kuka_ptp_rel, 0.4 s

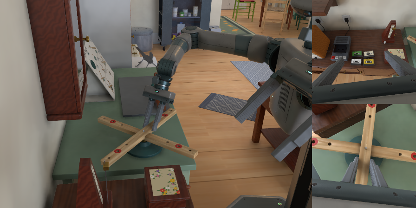R joints 90 37 -98 112 -102 56 19, 616 -54 76, 24 40 -88, 86 -51 0, 34. L joints 62 111 -14 139 100 -87 -124, 360 499 408, 65 20 -73, 31 -95 2, 128. Torso joints 580. Base. Camera 555 1034 743, 3 -89 -46, -100 -4 1

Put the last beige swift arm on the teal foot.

R: PTP_REL {A1 -0.03, A2 -0.15, A3 -0.99, A4 -0.23, A5 -0.47, A6 -0.94, A7 0.18}
R: GRIP(0.5)
L: PTP_REL {A1 0.34, A2 0.02, A3 -0.57, A4 0.23, A5 -0.20, A6 0.17, A7 0.07}
SET_torso({t1 1.9})
